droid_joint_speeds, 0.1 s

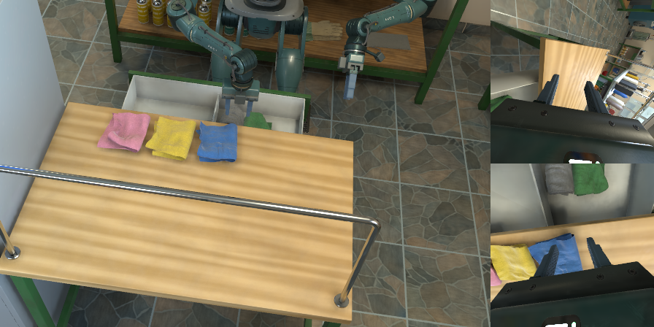R joints 80 7 -75 58 74 -97 45, 567 -36 883, 1 -2 -100, -8 100 -2, 55. L joints 66 74 -67 127 44 -64 -31, 509 300 957, 76 -1 -65, 65 -1 76, 49. Torso joints 334. Base. Camera 1800 24 2210, -61 -1 -79, -11 99 7

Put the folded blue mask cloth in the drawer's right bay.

[0.00, -0.04, -0.01, -0.11, 0.00, 0.02, -0.06, 0.50, 0.00, -0.04, -0.01, -0.06, 0.00, 0.01, -0.02, 0.55, 0.000, 0.042, 0.000, 0.00]
